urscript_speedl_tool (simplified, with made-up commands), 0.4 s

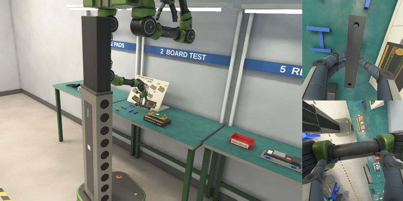R 94 -48 1480, 0 100 0, 79 0 62, 126, tips 0 -75 146, 12 74 147, -12 74 147. L -32 716 1965, 0 100 0, 59 -1 80, 25, tips 0 21 144, 12 -21 146, -12 -21 146. Base. Camera 1572, 2 32 95, 100 -6 0

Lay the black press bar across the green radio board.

right: speedl(in_tool([0.000, 0.000, 0.000, 0.00, 0.00, 0.00]), a=5)
right: rq_move(0)
right: set_thumb([0.000, 0.000, 0.000])
right: set_index([0.000, 0.000, 0.000])
right: set_middle([0.000, 0.000, 0.000])
left: speedl(in_tool([-0.124, -0.055, -0.142, 0.02, -0.01, 0.03]), a=5)
left: rq_move(236)
left: set_thumb([0.000, 0.000, 0.000])
left: set_index([0.000, 0.000, 0.000])
left: set_middle([0.000, 0.000, 0.000])
set_base([0.000, 0.000, 0.000])
